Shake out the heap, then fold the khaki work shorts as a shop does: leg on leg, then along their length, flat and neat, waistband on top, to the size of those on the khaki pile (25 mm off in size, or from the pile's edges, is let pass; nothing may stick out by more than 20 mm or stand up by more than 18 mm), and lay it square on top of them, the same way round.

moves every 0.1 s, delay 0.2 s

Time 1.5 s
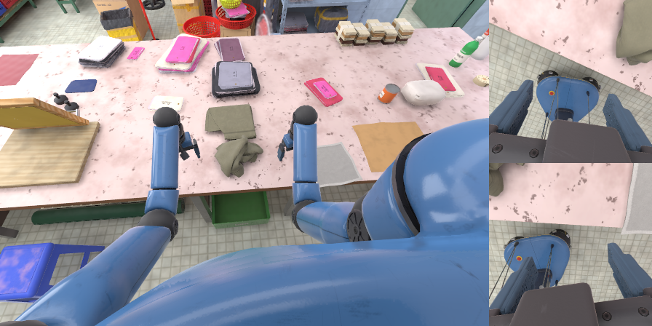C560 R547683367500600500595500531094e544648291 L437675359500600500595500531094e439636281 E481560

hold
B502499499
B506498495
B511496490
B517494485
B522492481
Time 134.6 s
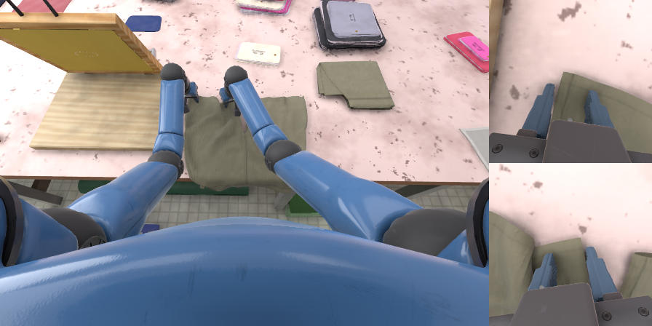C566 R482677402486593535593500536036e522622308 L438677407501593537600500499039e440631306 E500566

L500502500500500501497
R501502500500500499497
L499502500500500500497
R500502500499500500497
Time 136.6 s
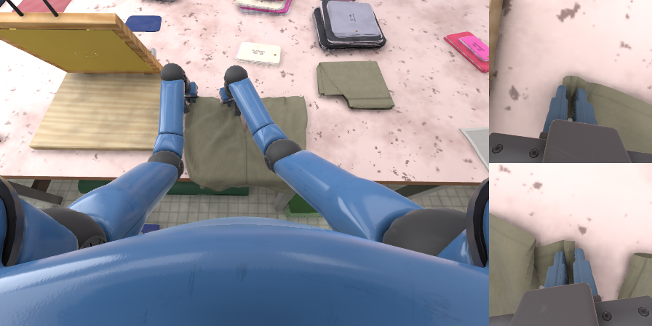C566 R482677402486593535593500536013e522622309 L438677407501592538600500498013e440631306 E500566

L500502500499500501497
L500502500
L500502500500500500497
hold
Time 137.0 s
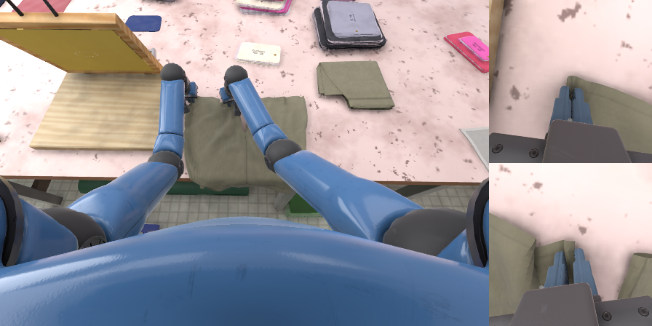C566 R482677402486593535593500536013e522622309 L438677407500593538600501498006e440631306 E500566

hold
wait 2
R500502499500500500494
R500502499500500500494
R500502500500500500494
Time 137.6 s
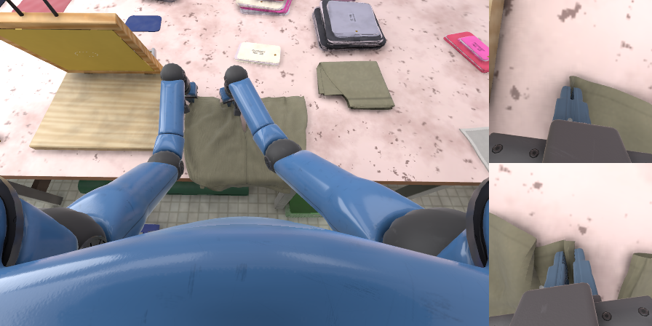C566 R482677402486593535593500536013e522622309 L438677407500592538600501498002e440631305 E500566

hold
R500502499500500500495
R500502499500500500495
R500500500 L500500500
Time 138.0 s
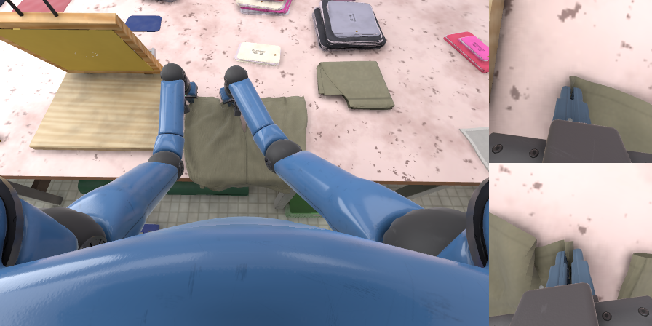C566 R482677402486593535593500536003e522622308 L438677407500592538600501498002e440631305 E500566

R500498501 L500497501
R501494503501501500500 L499494502501500500500
R502491504502502500500 L499492502502500500500
R502492504502502501500 L498492503502500500500
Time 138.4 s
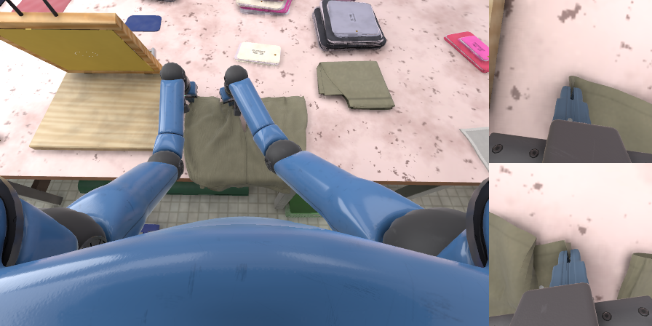C566 R482676402486592536593500536003e522622308 L438676407500592538600501498002e440631305 E500566

R502494506502502501500 L497493504502500500500
R503497508502504502500 L497496506503500500500
R503499509503505503500 L497499508503500500500
R502500510504505503500 L497500509503500500500
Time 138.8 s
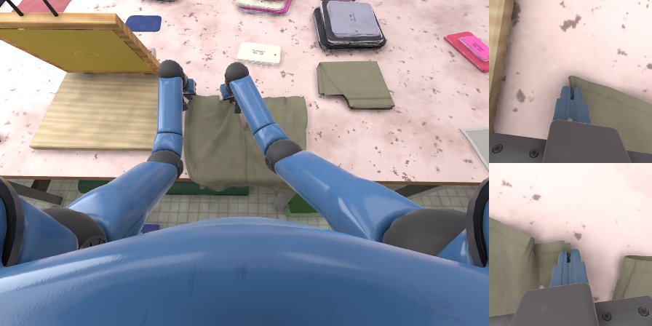C566 R483673405486591539595501531003e523622309 L437673409500591542600500498002e439631306 E500566

R502500511504505503500 L497500509503500500500
R502499511503505503500 L497499509503500500500
R502499510503504503500 L497499509
R502500508503503502500 L497500507502499500500
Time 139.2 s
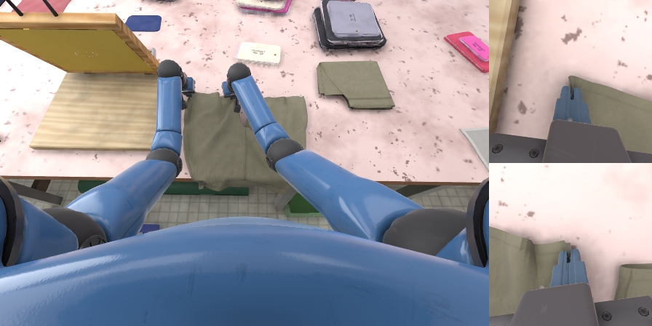C566 R484673410485588545597504524003e523621309 L435673413501589545600500498002e439630307 E500566

R501500506502502501500 L498500505
hold
L500499501
hold
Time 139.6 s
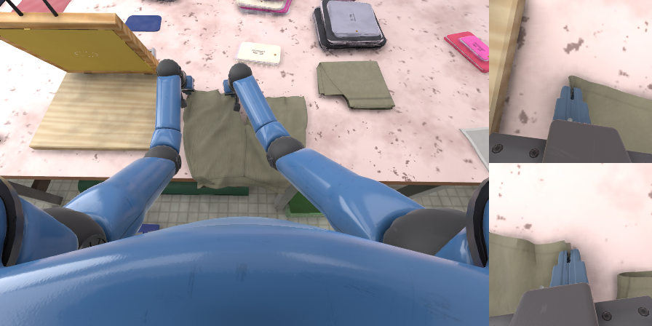C566 R484673412485587548598505521003e523621310 L435673415500588547600500499002e438629308 E500566

hold
L500500500
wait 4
R502500500 L499500501
R504500500 L498500502
R506501500 L497501503
R506502500 L497503503
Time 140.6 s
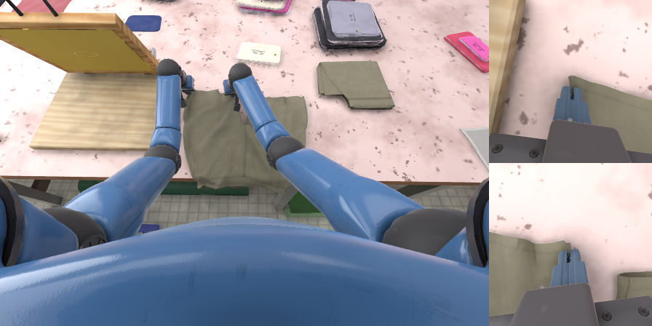C566 R485673412485587548598505521003e524621310 L434673416500588547600500499002e438628309 E500566

R504504500 L497504502
R503504500 L498504501
R502504500 L499504501
R500503500 L500503501
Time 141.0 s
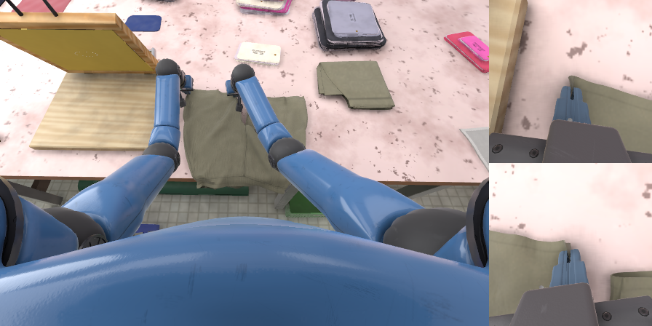C566 R487675412485587548598505521003e525622310 L433675417500588547600500499002e438627310 E500566

R500502500 L500502500
hold
R500500500
hold
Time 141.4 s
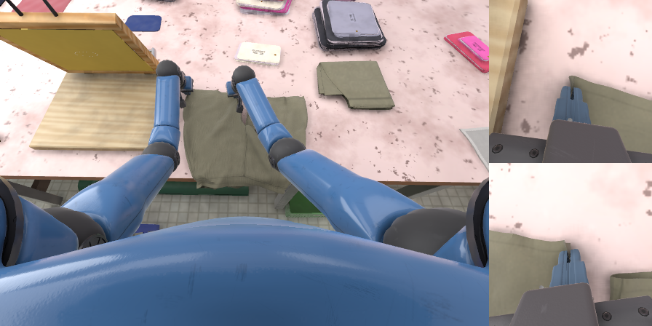C566 R487676412485587548598505521003e525622310 L433676417500588547600500499002e438627310 E500566

R500499500500501500527 L500499500500500500528
R500498500 L500498500
R500496500 L500496500
hold
hold
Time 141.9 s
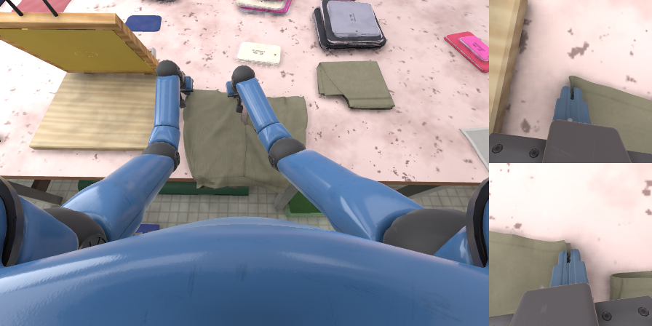C566 R487675412485587548598505520004e525622310 L433675417500588547600500499002e438627310 E500566

hold
R500497499 L500497499
R503486496 L498485496
R505474492 L496473492
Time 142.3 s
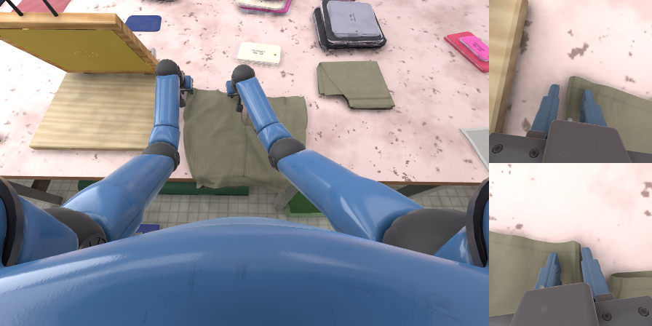C566 R487675412485587548598505520030e525622309 L433675417500588547600500499030e438627310 E500566

R507473491 L498471489
R508478491500501499500 L501475487
R508482491500502499500 L502478484
R508483492500502499500 L503479481
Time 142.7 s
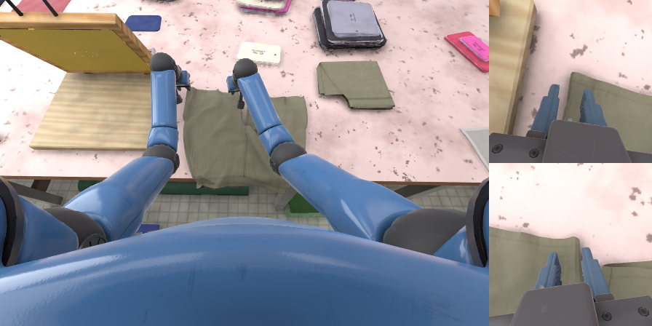C566 R490665409486587548598505520030e527625307 L432664414500588547600500499030e437629308 E500566

R510485492500502498500 L505480477
R511486492500503498500 L507481473
R511488491 L508484469
R512491491500502499500 L508487466
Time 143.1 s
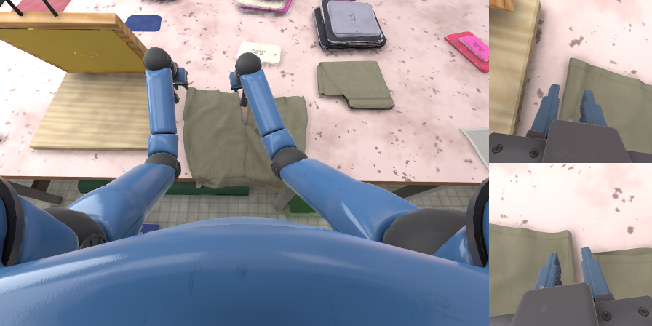C566 R493659406489587549598503518030e527627305 L433656406500588547600500499030e438632303 E500566

R512494493500502499500 L508490467
R510495494500502499500 L507493469
R508498495 L506496475
R506499497500501499500 L504498483
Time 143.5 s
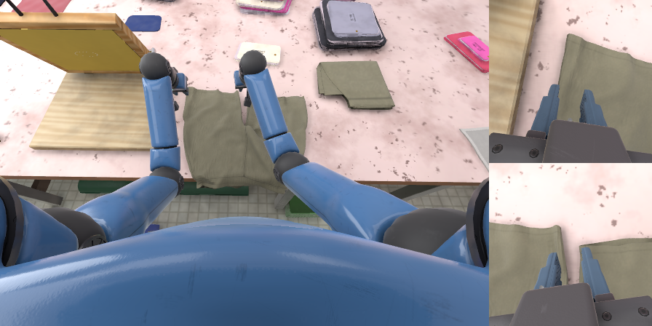C566 R499654402492587549599501514030e529630302 L437650390500588547600500499030e440640293 E500566

R503499499 L502499492
hold
R500500500 L500500500
L500500500
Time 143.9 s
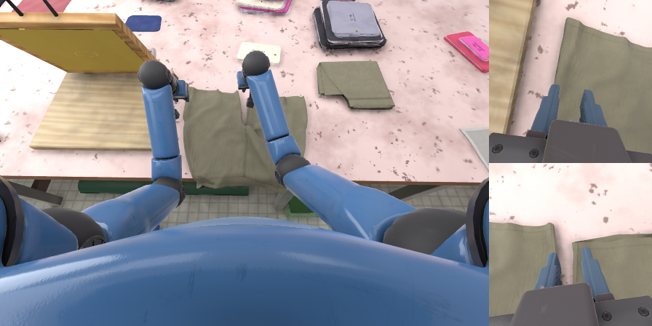C566 R501654401493587549599500513030e530631301 L438649384500588547600500499030e440641290 E500566

hold
B500493500
B500481500
R502500500 B500468500
B500457500
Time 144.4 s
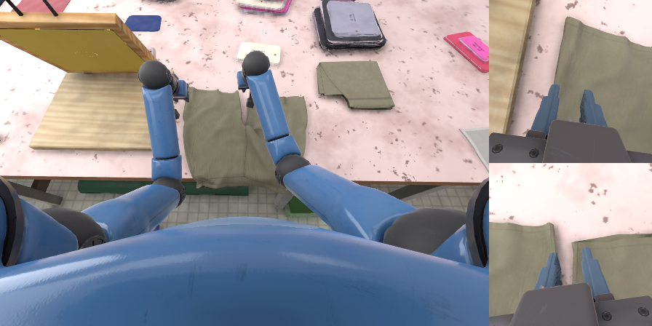C566 R502654401494587549599500513030e533631301 L439649384501588547600500499030e443641290 E500566

B500447500
B500442500
B500440500
B500441501
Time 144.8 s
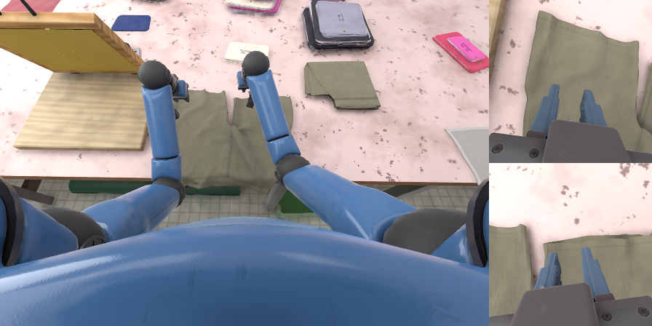C566 R501654401494587549599500513030e533631301 L438649384500588547600500499030e444641289 E500566

B501445501
B501452500
B500461500
B500472500
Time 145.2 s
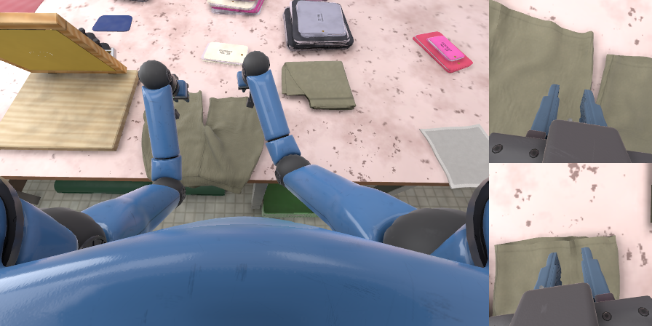C566 R501654401493587549599501513030e532631301 L438649384500588547600500499030e442641290 E500566

B500485500
hold
hold
hold
